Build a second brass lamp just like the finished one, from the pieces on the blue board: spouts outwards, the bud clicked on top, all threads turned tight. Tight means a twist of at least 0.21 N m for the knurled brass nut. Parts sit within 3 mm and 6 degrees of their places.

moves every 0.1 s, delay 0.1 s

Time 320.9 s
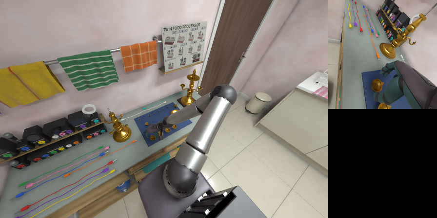C547 R473691356498600500402498518054t515513625i524581626m506582626r490540566l479539560e559574339

hold
hold
hold
R499499499
R498499499
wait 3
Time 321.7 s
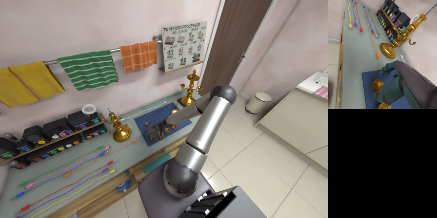C547 R473691356497600500402497518054t515513625i524581626m506582626r490540566l479539560e558574340

hold
R501506499500499500500
R501512500500498500500
R501516500
R501515500500498500500
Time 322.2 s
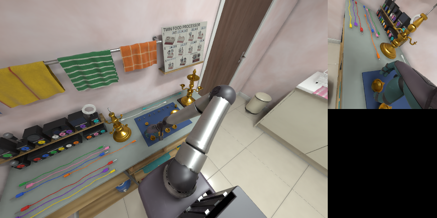C547 R473693356497600500401497517054t515513625i524581626m506582626r490540566l479539560e559577341

R501511500
hold
hold
R500500499
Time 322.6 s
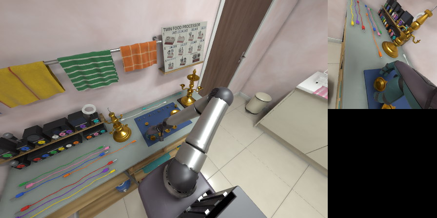C547 R473697356497600500401498515054t515513625i524581626m506582626r490540566l479539560e559579342

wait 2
Rt500505500i500495500m500494500
hold
Rt500505500i500494500m500494500
Rt500504500i500493500m500494500
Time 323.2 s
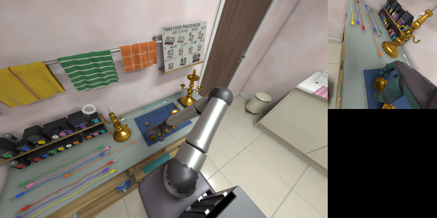C547 R473697356498600500401498515047t515516625i524578626m506577626r490540566l479539560e559579343

Rt499500500i500493500m500494500
Rt500499500i500493500m500494500
Ri500493499m500494499
Ri500492499m500494499
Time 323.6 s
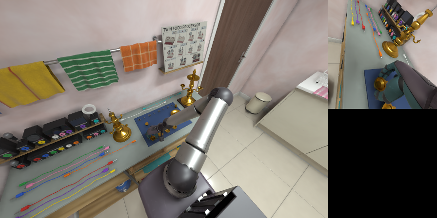C547 R473697356498600500401498515039t515516625i524570626m506571626r490540566l479539560e559579343

Rt500504499i500497499m500498499
Rt500510499i499497499m500498499r500500498l500500499
Rt501515498i499496499m500497499r500500497l500500497
Ri499494498m500495498l501500497
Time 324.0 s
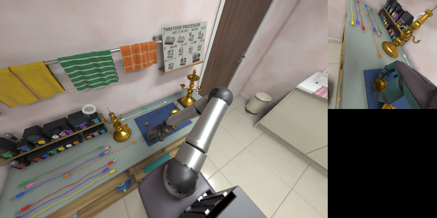C547 R473697356497600500401497515037t515516624i524567626m506568625r490540566l479539560e559579343

Rt501514498i499492498m500494498r500500497
Rt501513498m500493498r500500497l501501497
hold
Rr500500497l500500498
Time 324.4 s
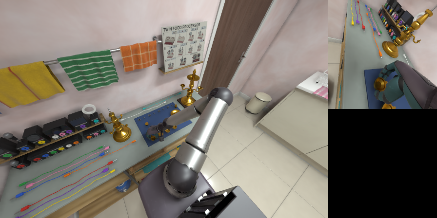C547 R473697356498600500401498515036t515517624i524567625m506568625r490540562l479539556e559579343

Rr500500497l500500498
hold
Rr500501497l500501498
R500496499
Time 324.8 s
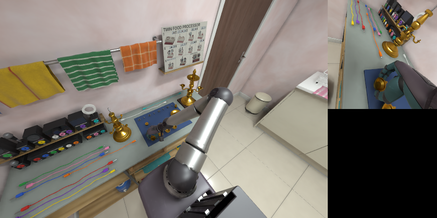C547 R473697356497600500401498515036t515517625i524567625m506568625r490540559l479540553e559579343

R500491499
R500482499r499501499l500501499
R499474499
R491467504501504500500
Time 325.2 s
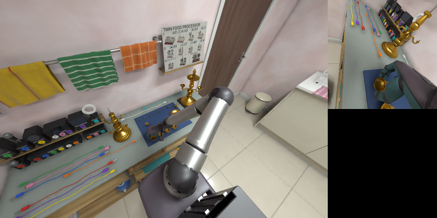C547 R473695356497600500401498515036t515517625i524567625m506568625r490541557l479541552e559578341

R477461511500509500500r500502499
R463459519500514499500
R451459525500518499500
R445459528500520499500
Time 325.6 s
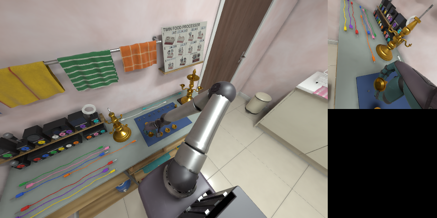C547 R468684359498600500402498522036t515517625i524567625m506568625r490543556l478542551e553567339

R443459530501522500500
R442459530501522500500
R442459530501522500500
R441458530501522500500
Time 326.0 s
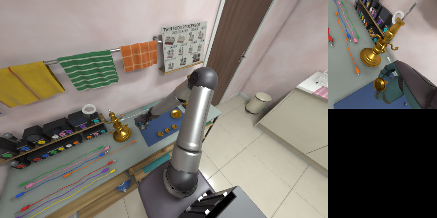C547 R452673368499600500410499543036t515517625i524567625m506568625r490543556l478542551e528552335

R441458531501522500500
R441457531501522500500
R441457530501522500500
R442458529501522500500
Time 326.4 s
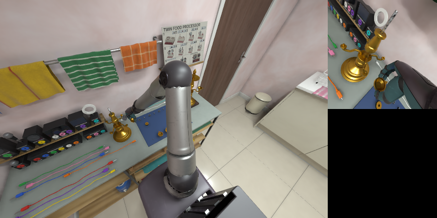C547 R434661377500600500422500563036t515517625i524567625m506568625r490543556l478542551e503543325

R444459527501521500500
R453469523501517500500e447509475
R466486517501512500500
R480499510500508499500
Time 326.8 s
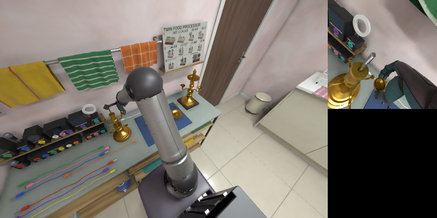C547 R416648387500600500439500579036t515517625i524567625m506568625r490543556l478542551e479544312

hold
R496502502
hold
R501500500501500500500
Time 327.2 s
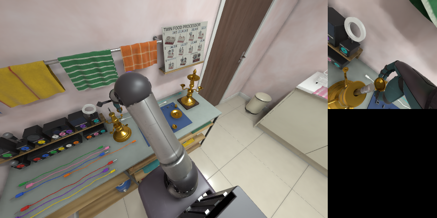C547 R412649389501600500444500583036t515517625i524567625m506568625r490543556l478542551e476545312

hold
hold
hold
R501493500500499500500
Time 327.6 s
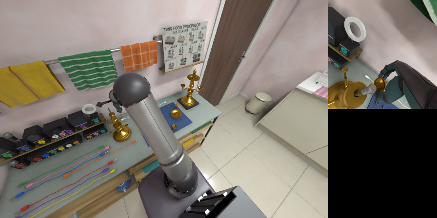C547 R412649389501600501444500583036t515517625i524567625m506568625r490543556l478542551e475545311

R501488500500498499500
R501487500
hold
hold
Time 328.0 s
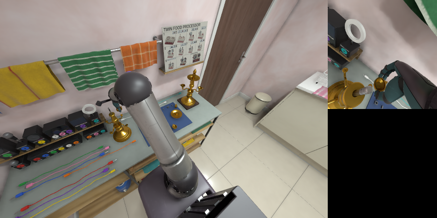C547 R412646389502600501442500582036t515517625i524567625m506568625r490543556l478542551e476545311

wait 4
R502499500
R503499500
hold
hold
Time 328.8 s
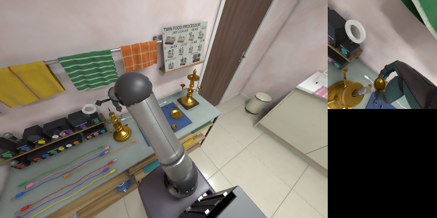C547 R412646389502600501442500582036t515517625i524567625m506568625r490543556l478542551e477544311

hold
hold
R500507499500498501500
R498514499500496501500
R498521499500495501500
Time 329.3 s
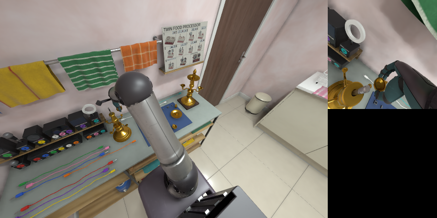C547 R412646389502600501442500581036t515517625i524567625m506568625r490543556l478542551e477544311

R498522500500495501500
R499520499
R500516499
R501512499
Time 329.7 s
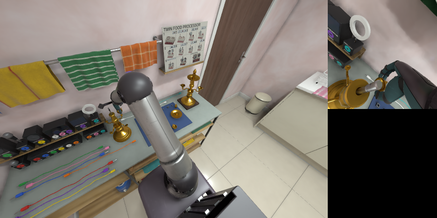C547 R411652389501600501438500578036t515517625i524567625m506568625r490543556l478542551e476547315

R501510499
hold
hold
hold
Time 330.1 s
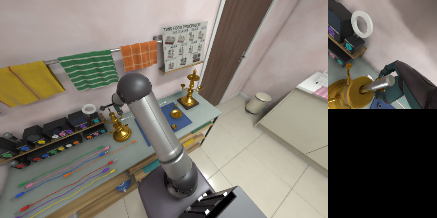C547 R411656389501600501437500578036t515517625i524567625m506568625r490543556l478542551e475548317

hold
hold
R501502500
R501505500
hold
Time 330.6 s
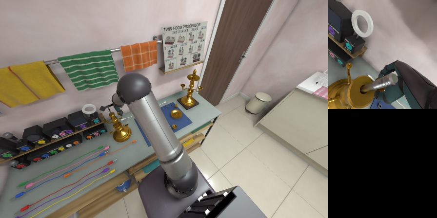C547 R411657389501600501437500578036t515517625i524567625m506568625r490543556l478542551e475549317

hold
hold
hold
Rt501507499i500497499m500497499
Rt501500500i500499500m500499500
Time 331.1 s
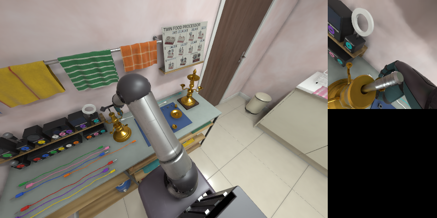C547 R410658389501600501437500578036t515517624i524567625m506568625r490543556l478542551e474549318

Rt500498500i500502500m500502500
Rt500496500i500504500m500504500
Rt500491500i500514500m500514500r500499502l500499501
Rt500493500i500513500r500496504l500498504
R502499500t500499500i500509500m500508500r500499505l500499503
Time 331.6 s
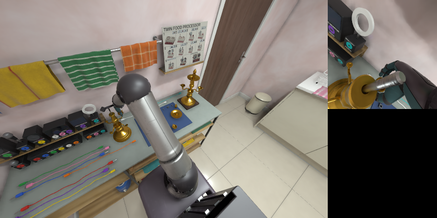C547 R410658389501600501437500578052t515510625i524576626m507577626r490543557l478541552e474549318

Rt500503500r500499503l501499505
Rr500501504
Rt500502500l501499504
Rr500501503
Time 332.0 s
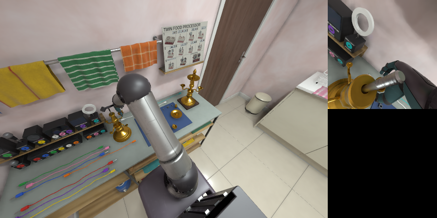C547 R411658389501600501437500578055t515512625i524582626m507582626r490541563l479539558e474549318

Rr500500502l500500502
Rl500500501
Rr500499501
Rr500499501
R501494499
R501484499r500499501
R504472498500501500500
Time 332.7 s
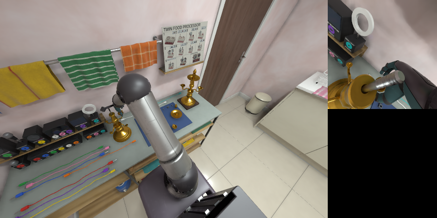C547 R411658389501600501437500578055t515512625i524582626m507582626r490541565l479539559e475549318

R509463497500504500500
R520470494500509500500
R534489490500516500500
R546509486500521500500
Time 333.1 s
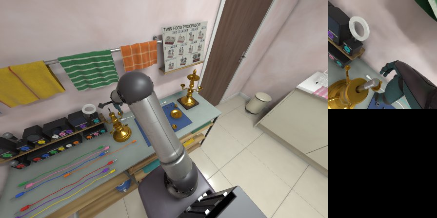C547 R412649388501600501440500580055t515512625i524582626m507582626r490540566l479539559e477545313

R552521484501525500500
R555526484501526501500
R555527483501526500500
R556528483501526500500
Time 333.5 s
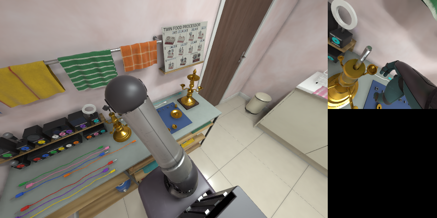C547 R426653384501600501460500592055t515512625i524582626m507582626r490540566l479539559e473543302

R556528483501526500500
R556528483501527500500
R556528484501527500500
R556528484501527500500
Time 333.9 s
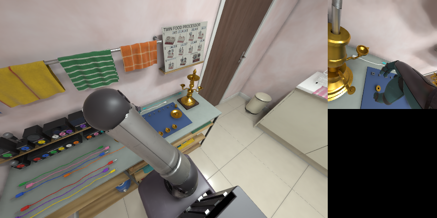C547 R443662379501600501487499599055t515512625i524582626m507582626r490540566l479539559e463546293

R556529483500527500500
R556529483501526500500
R556529483501526500500
R556529483501526500500
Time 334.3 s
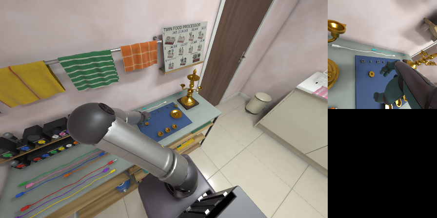C547 R462673374500600502519498598055t515512625i524582626m507582626r490540566l479539559e452555288

R556528483500527500500
R555529483500526499500
R553529484500526499500
R546530485500522499500
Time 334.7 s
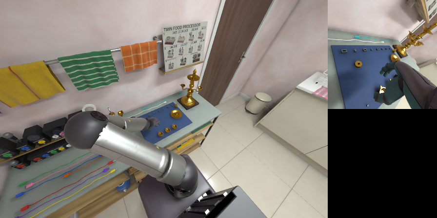C547 R476680369501600502542498591055t515512625i524582626m507582626r490540566l479539559e447561290

R535528489501517500500
R523523492500510500500
R513514496500506500500
hold
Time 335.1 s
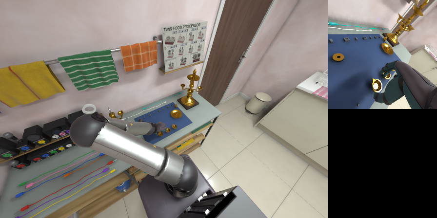C547 R488689366502600502560497580055t515512625i524582626m507582626r490540566l479539559e442570295

R503502499500501500500
hold
hold
hold
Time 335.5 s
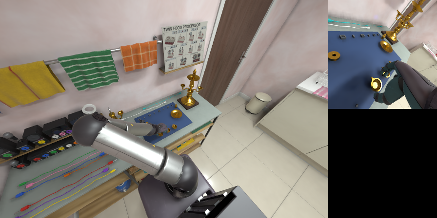C547 R490691365502600502562497579055t515512625i524582626m507582626r490540566l479539559e441572296

R500505500500497500500
R499510499500495500500
R499515499500494500500
R500516499
R501512499
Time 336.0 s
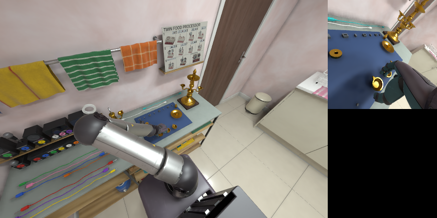C547 R489693365502600502558497581055t515512625i524582626m507582626r490540566l479539559e441573298

hold
hold
hold
hold
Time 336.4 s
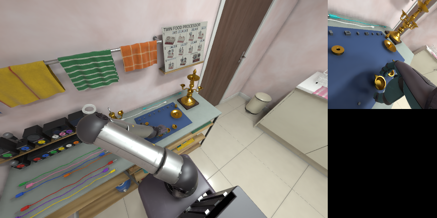C547 R489696365502600502557497582055t515512625i524582626m507582626r490540566l479539559e440575300

Rt500505500i500495500m500494500
hold
Ri500495500m500494500
Rt500504500i500494500m500494500
Rt500504500i500494500m500494500
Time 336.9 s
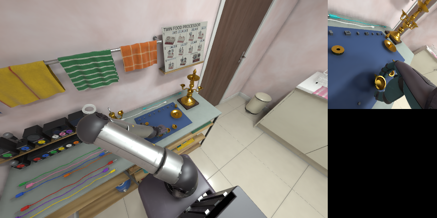C547 R489696365502600502557497582045t515516625i524577626m507576626r490540566l479539559e440575300

Rt500504500i500494500m500494500
Rt500505500i500499500m500500499
R501500499t500501499i499498499m500498499
Rt500505499i499496499m500496499r500500499l500500499
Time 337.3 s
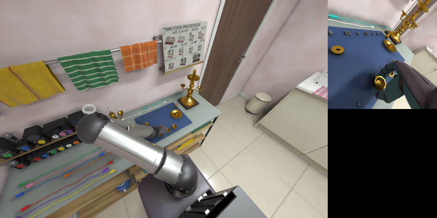C547 R489696365502600502557497582038t515520625i524573626m507573626r490540566l479539559e440575300

Rt501509498i499493498m500493498r500500497l501500497
Rt501511498m500493498
Rt501511498r500500497
Ri499494499r500500497l501500497
hold
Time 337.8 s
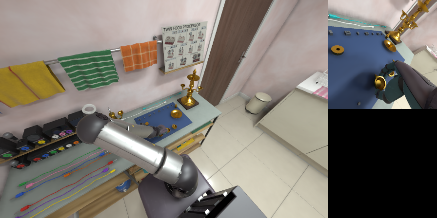C547 R489697365502600502557497582036t515520624i524571625m507571625r490540563l479539557e440575300

Rr500500497
Rr500500497l500500498
hold
hold
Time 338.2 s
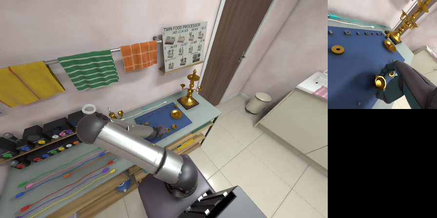C547 R489696365502600502557497582036t515521624i524572625m507571625r491540559l479539553e440575300

R501494500r499501498l500501499
R501487500
R500477500
R499468500t500511498r500501499l500501499
R495458502500499500500
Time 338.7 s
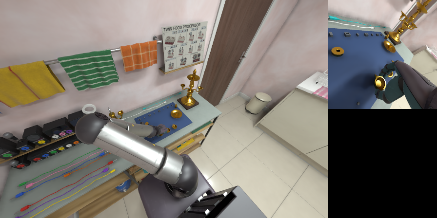C547 R489694365502600502557497582036t515520624i524571625m507571625r490540557l479540552e441573298

R489449505500498500500
R477446510500495500500i500494499r500502499l500501499
R465447515499493501500
R452453520499490501500
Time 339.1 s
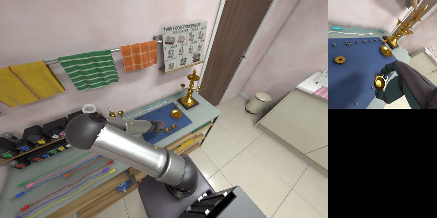C547 R486680366502600502555497583036t515520624i524571625m507571625r490541556l478541551e446563289

R444459524499489500500
R439464527499487500500
R437467528500487500500
R436468528499487501500
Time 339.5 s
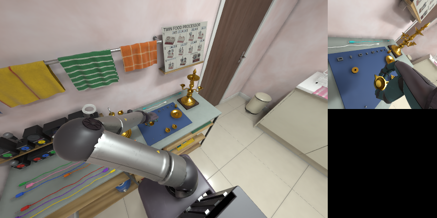C547 R470667373502600501546498589036t515520624i524571625m507571625r490543556l478542551e449557281

R435468528499487501500e505494505
R435468527499486500500e505495510
R435468527500486500500
R436468527500486500500
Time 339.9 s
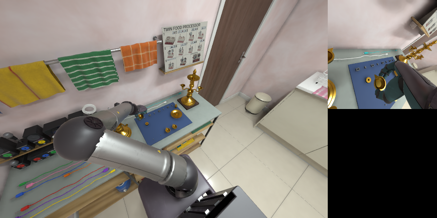C547 R450657381501600500533500594036t515520624i524571625m507571625r490543556l478542551e451556282

R435468527499487501500
R434469524499486501500
R431472518499486501500
R429477506499485500500
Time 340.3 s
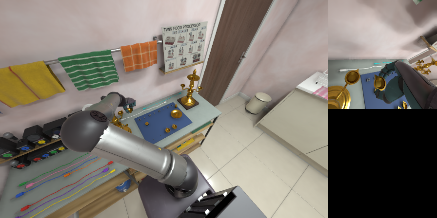C547 R429648390502600499519500598036t515520624i524571625m507571625r490543556l478542551e451556287

R429483493499484500500
R432491478499484500500
R436499465499484501500
R444506457499486501500
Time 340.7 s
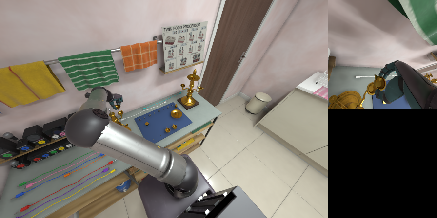C547 R408642389502600499503501600036t515520624i524571625m507571625r490543556l478542551e449559289

R453510456500488501500
R467515465500491500500t502511498
R480518476500494500500
R491515488
